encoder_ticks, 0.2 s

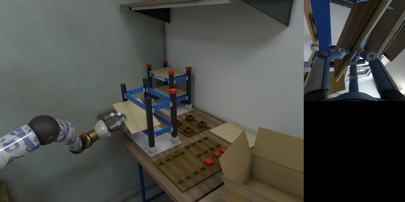R joints -12 77 35 79 10 -92 -21, 736 275 167, 95 -8 31, -32 -29 90, 4, tips 0 -21 143, 5 -1 145, -4 -1 145. Torso joints 574. Base. Camera 372 -611 649, 48 79 -40, 84 -54 -7
1913,2919,2442,2946,2160,998,1804,4,0,-21,143,5,-1,145,-4,-1,145,574,0,0,2048

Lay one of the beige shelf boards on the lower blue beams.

1901,2958,2425,2835,2141,1069,1813,28,0,-1,133,-27,-16,115,28,-16,114,574,0,0,2048
